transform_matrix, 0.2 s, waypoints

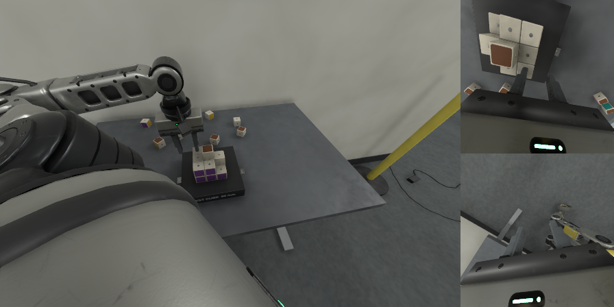R 339 -325 1010, 0 0 -100, -94 -34 0, 51. L 236 383 917, 1 -1 -100, -83 55 -1, 38. Base. Head 46 47. Camera 95 57 1248, 48 49 -73, 72 -70 0
right matrix: 0.343 -0.939 0.001 0.339 -0.939 -0.343 -0.003 -0.325 0.003 0.000 -1.000 1.010; gripper: 0.051
left matrix: -0.555 -0.832 0.008 0.236 -0.832 0.555 -0.006 0.383 0.001 -0.010 -1.000 0.917; gripper: 0.038
base: 0.000 0.000 0.000
head: 0.798 0.820

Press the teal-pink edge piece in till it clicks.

right matrix: 0.343 -0.939 0.001 0.339 -0.939 -0.343 -0.003 -0.325 0.003 0.000 -1.000 1.011
left matrix: -0.488 -0.873 0.002 0.255 -0.873 0.488 0.000 0.388 -0.001 -0.001 -1.000 0.930
